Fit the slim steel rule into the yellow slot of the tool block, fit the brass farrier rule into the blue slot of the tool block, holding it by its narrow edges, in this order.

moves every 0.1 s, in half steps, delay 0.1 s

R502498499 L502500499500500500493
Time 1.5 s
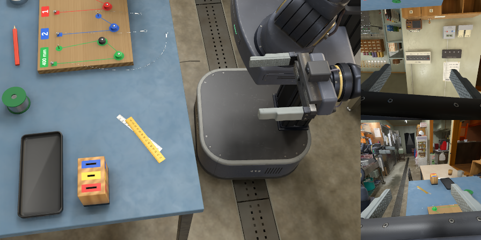C562 R480660485505507400400495495110e540610550 L538653349400507497502488401110e601596408

L497514488490502498500
L489538472474506493480
R502500499 L475566457454510487500
L464590449436516482469
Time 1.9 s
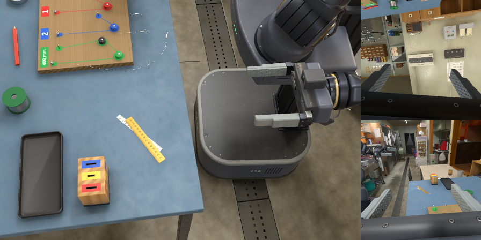C562 R480660485505507400400495495110e540610550 L537658346401510499499476403104e598596403

L459598453425524478500
L459594462422528478487
L464580475425530478500
L466572485426534480492
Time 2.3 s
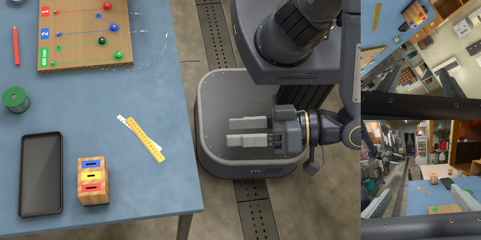C562 R479660485505507400400496495110e540610550 L528678337404526507477433430070e576600381

L467560492429538481500
L465554497430542483492
L465546501430546485500
L465540506434550488493
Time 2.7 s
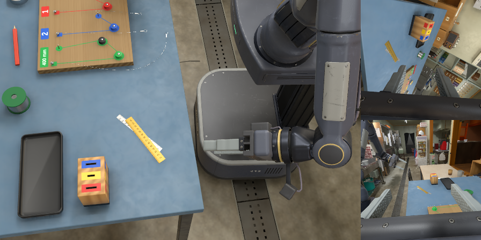C562 R480660485505507400400496495110e540610550 L520690335411543516455413480054e566604374

L464534508435552489500
L463532511438554490493
L463528516441556493500
L462526518442560495497
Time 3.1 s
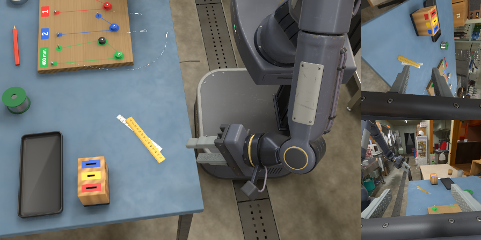C562 R480660485505507400400496495110e540610550 L512698337422558524453421538040e562605374

L461526521445562496500
L459526525447564497500
L457526530449568500500
L458526532452568501500
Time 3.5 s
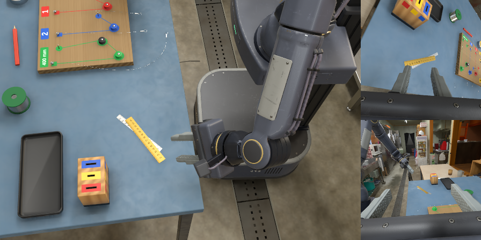C562 R480660485505507400400496495110e540610550 L504704341437571531480446582037e558606375

L459530535454568502500
L458532538457570503500
L458538542461574501500
L458540547461574503500e450516511
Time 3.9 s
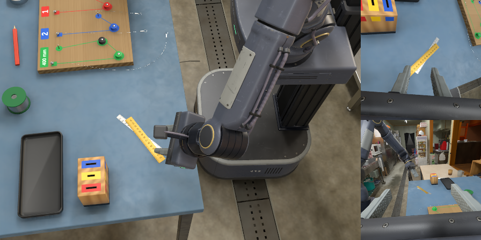C562 R480660485505507400400496495110e540610550 L495711349453581535527475593037e552607375

L461542548467570505500
L466542545471564505500
L474536539479554502500
L482528531485542501500
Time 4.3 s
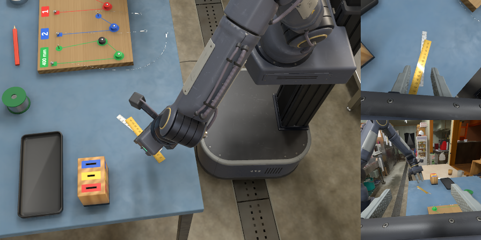C562 R480660485505507400400496495110e540610550 L487720358468588536569496572037e542611377

L489518519490526503500
L495508509
hold
hold
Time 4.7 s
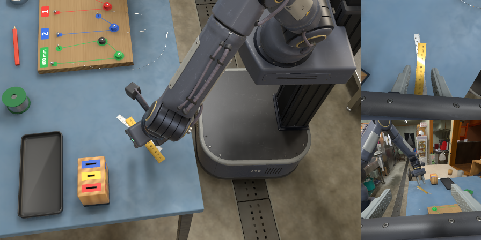C562 R480660485505507400400496495110e541610550 L484723362473590535579500561037e538613378

hold
hold
L503498501
L504498500
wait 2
L501500502
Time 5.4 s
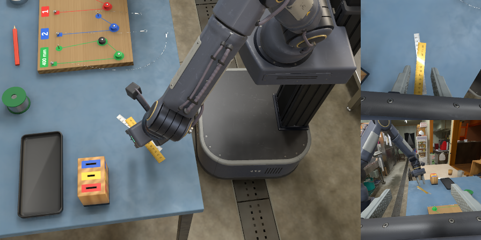C562 R480660485505507400400496495110e541610550 L485723362473590535579500561037e539612378

L495514509
L490530516
L488538517
L488534517
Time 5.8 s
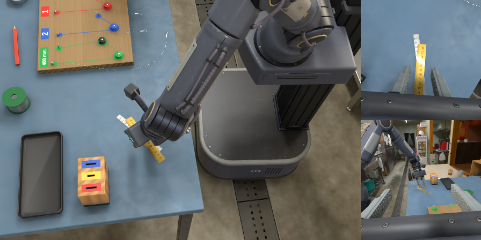C562 R480660485505507400400496495110e541610550 L483727364473590535579500561037e537614377

L493526512
L497518508
L499510503
L501506502
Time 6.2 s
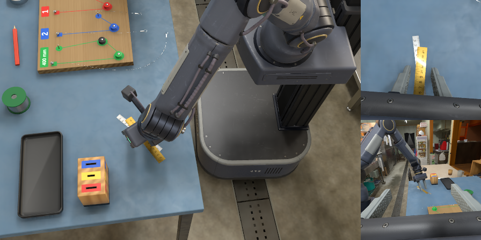C562 R480660485505507400400496495110e541610550 L481732366473590535579500561037e533617376

hold
L503502501
L503504501
L503504501
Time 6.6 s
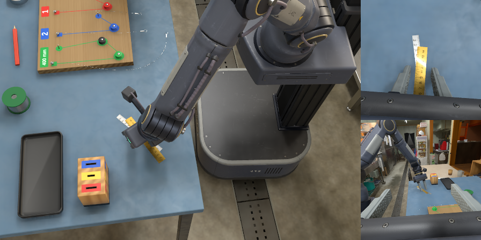C562 R480660485505507400400496495110e541610550 L481733366473590535579500561037e532618376

hold
hold
L500500500499500498463
hold
hold
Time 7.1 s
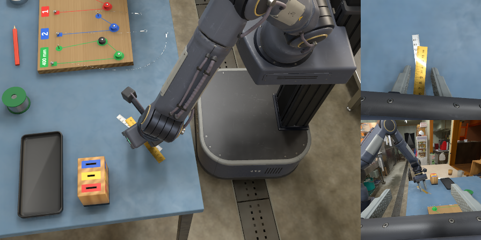C562 R480660485505507400400495495110e541610550 L481734366473590535579500561037e532618376

L503500501
hold
hold
L505502497500498500500
